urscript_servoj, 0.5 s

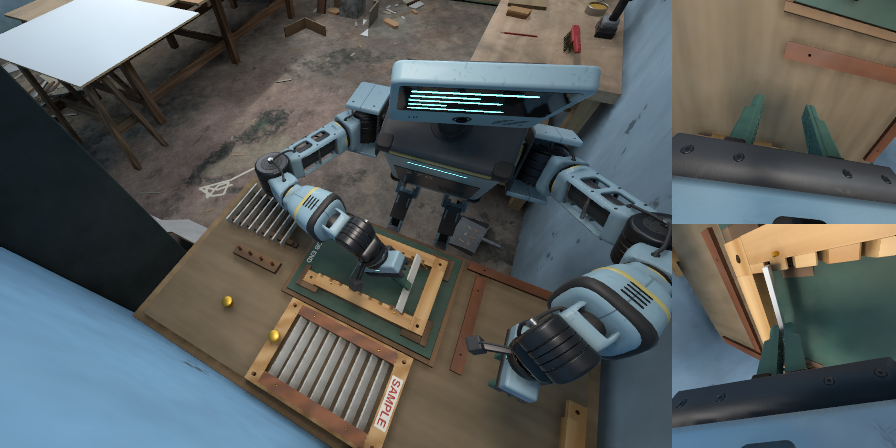R joints 123 31 -86 105 -75 56 72, 486 21 935, -1 65 -76, -4 -76 -65, 4. L joints 146 31 -106 69 -70 95 -57, 617 243 1007, 1 0 -100, -100 5 -1, 45. Torso joints 331. Base. Camera 811 26 1675, -48 -28 -83, -42 91 -6
servoj([2.1445, 0.5497, -1.4954, 1.8405, -1.3073, 0.9727, 1.2602]) # right
rq_move(246) # right
servoj([2.5544, 0.5469, -1.8433, 1.2122, -1.2249, 1.6516, -0.9949]) # left
rq_move(150) # left
set_torso([0.331])
set_base([0.000, 0.000, 0.0000])

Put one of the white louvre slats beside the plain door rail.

servoj([2.1492, 0.5354, -1.5238, 1.8618, -1.3852, 0.9344, 1.3336]) # right
rq_move(255) # right
servoj([2.5540, 0.5459, -1.8433, 1.2102, -1.2249, 1.6519, -0.9958]) # left
set_base([0.000, 0.000, -0.0002])
